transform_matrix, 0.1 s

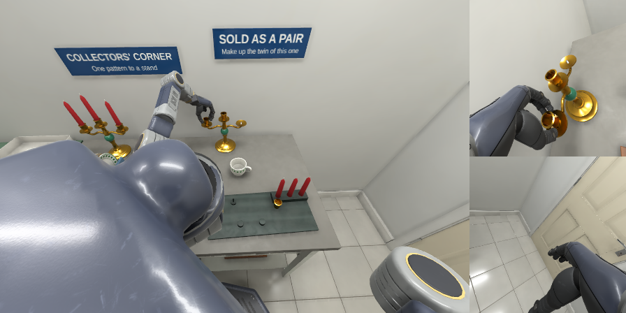R 398 -339 192, 0 0 -100, 100 0 0, 96, tips 15 -12 123, 21 106 124, 4 106 125, -13 107 122, -28 104 102. L 370 735 184, -1 0 -100, -99 -12 0, 29, tips 13 -25 124, 24 -69 125, 6 -69 126, -10 -42 56, -22 -42 51. Base. Head 55 46. Camera 79 68 664, 39 57 -72, 82 -57 0
right matrix: 0.000 1.000 -0.003 0.398 1.000 0.000 0.000 -0.339 0.000 -0.003 -1.000 0.192; gripper: 0.096; thumb: 0.015 -0.012 0.123; index: 0.021 0.106 0.124; middle: 0.004 0.106 0.125; ring: -0.013 0.107 0.122; little: -0.028 0.104 0.102
left matrix: 0.121 -0.993 -0.005 0.370 -0.993 -0.121 0.000 0.735 -0.001 0.005 -1.000 0.184; gripper: 0.029; thumb: 0.013 -0.025 0.124; index: 0.024 -0.069 0.125; middle: 0.006 -0.069 0.126; ring: -0.010 -0.042 0.056; little: -0.022 -0.042 0.051
base: 0.000 0.000 0.000
head: 0.963 0.804

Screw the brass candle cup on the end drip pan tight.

right matrix: 0.000 1.000 -0.002 0.398 1.000 0.000 0.001 -0.338 0.001 -0.002 -1.000 0.192
left matrix: 0.461 -0.887 -0.006 0.369 -0.887 -0.461 -0.003 0.735 0.000 0.006 -1.000 0.184; gripper: 0.031; thumb: 0.014 -0.023 0.124; middle: 0.006 -0.070 0.126; ring: -0.010 -0.040 0.058
